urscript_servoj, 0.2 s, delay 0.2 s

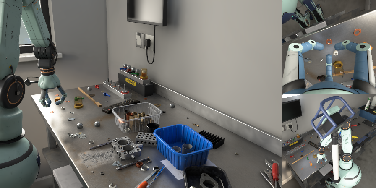R joints -45 -2 146 -14 29 17, 167 186 36, 1 1 -100, 76 65 1, 32, tips 0 -24 132, 21 12 132, -21 12 133. Torso joints 237. Base. Camera -69 -972 488, 49 80 -34, 85 -52 1
servoj([-0.7933, -0.0363, 2.5499, -0.2485, 0.5110, 0.2996])
rq_move(197)
set_thumb([0.000, -0.024, 0.132])
set_index([0.021, 0.012, 0.132])
set_middle([-0.021, 0.012, 0.133])
set_torso([0.237])
set_base([0.000, 0.000, 0.0000])

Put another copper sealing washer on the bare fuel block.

servoj([-0.7886, -0.0207, 2.5533, -0.2476, 0.4933, 0.2984])
set_middle([-0.021, 0.012, 0.132])
set_base([0.000, 0.000, 0.0002])
